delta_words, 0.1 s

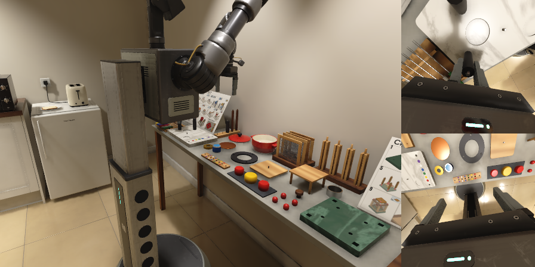R 124 205 1211, 0 100 0, 60 0 -80, 110. L -150 497 1667, 0 100 0, -32 0 -95, 24. Base. Camera 587, 0 33 94, 100 0 0

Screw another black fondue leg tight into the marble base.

R left 1 L left 1 up 1 cw 28 close 24 B500500500
